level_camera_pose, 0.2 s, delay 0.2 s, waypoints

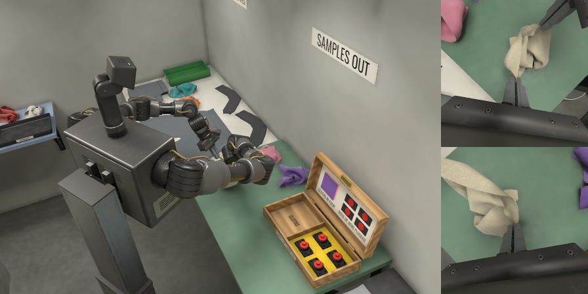R -39 1298 1417, 10 95 29, 99 -8 -8, 2. L -137 1258 1547, 36 92 -15, -59 11 -80, 2. Base. Camera 1376, -6 61 79, 100 9 0
R490825604510595529599492492002 L466814637536592485441511420002 B500500500

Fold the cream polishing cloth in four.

R494813603508593536597485518000 L464806636539592493442519421001
